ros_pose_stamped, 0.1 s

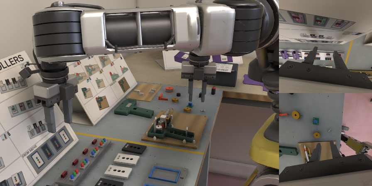R 297 -169 64, 0 1 -100, -89 -45 0, 30. L 475 278 100, 0 0 -100, 11 -99 0, 52. Base. Camera -163 810 495, 54 -76 -36, -82 -58 -1
right_pose: {position: {x: 0.2965, y: -0.1688, z: 0.0644}, orientation: {x: -0.853, y: 0.523, z: 0.002, w: 0.004}}
right_gripper: {position: 0.0296}
left_pose: {position: {x: 0.4746, y: 0.2783, z: 0.0997}, orientation: {x: 0.999, y: 0.054, z: -0.001, w: 0.000}}
left_gripper: {position: 0.0525}
base: {forward: 0.0000, left: 0.0000, turn_left: 0.000}

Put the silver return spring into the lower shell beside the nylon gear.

right_pose: {position: {x: 0.2898, y: -0.1915, z: 0.0526}, orientation: {x: -0.893, y: 0.450, z: 0.002, w: 0.001}}
left_pose: {position: {x: 0.4746, y: 0.2782, z: 0.1001}, orientation: {x: 0.999, y: 0.054, z: -0.001, w: 0.000}}
base: {forward: -0.0002, left: 0.0000, turn_left: 0.000}
